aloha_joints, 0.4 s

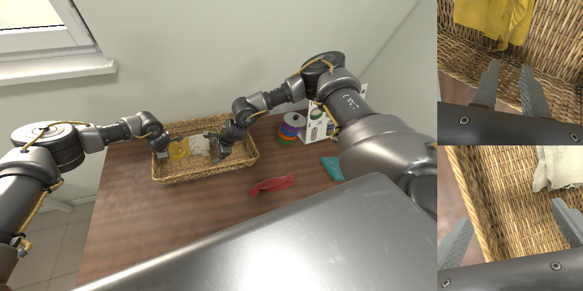R joints 88 30 -120 110 -40 -22 78, 510 -139 178, 26 30 -92, 96 -16 22, 92. L joints 78 7 -109 73 -63 -28 62, 617 99 133, 38 9 -92, -93 8 -37, 24. Torso joints 896. Base. Camera 120 -24 783, 56 -19 -81, -32 -95 0
[1.364, 0.126, -1.895, 1.280, -1.104, -0.489, 1.088, 0.22, 1.538, 0.528, -2.088, 1.917, -0.690, -0.376, 1.356, 0.83, 0.896, 0.000, 0.000, 0.000]

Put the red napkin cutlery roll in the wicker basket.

[1.364, 0.126, -1.895, 1.281, -1.105, -0.490, 1.088, 0.22, 1.591, 0.651, -2.152, 2.079, -0.825, -0.365, 1.380, 0.83, 0.896, 0.000, 0.000, 0.001]
